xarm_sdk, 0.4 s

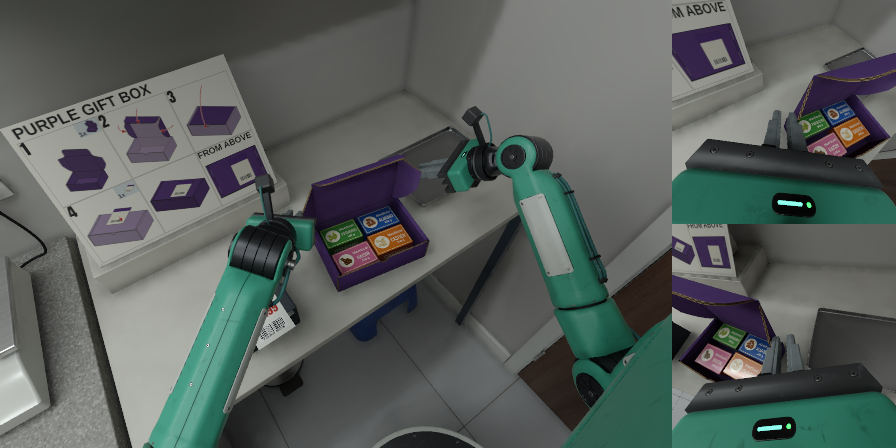R 554 -341 1065, 78 23 -59, 30 -95 3, 9. L 626 -58 1064, 58 -57 -59, -71 -70 -2, 10. Base. Camera 207 135 1616, 50 -35 -79, -61 -79 -4
right.set_servo_cartesian([553.6, -341.4, 1064.7, 177.2, -54.1, 19.8])
right.set_gripper_position(70)
left.set_servo_cartesian([625.7, -58.3, 1063.6, -178.2, -54.1, -46.7])
left.set_gripper_position(76)
base.move(0.0, 0.0, 0.0)

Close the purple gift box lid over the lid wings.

right.set_servo_cartesian([552.5, -325.2, 1063.0, 177.0, -53.7, 34.6])
right.set_gripper_position(75)
left.set_servo_cartesian([614.0, -74.1, 1061.5, -177.7, -53.6, -61.4])
left.set_gripper_position(78)
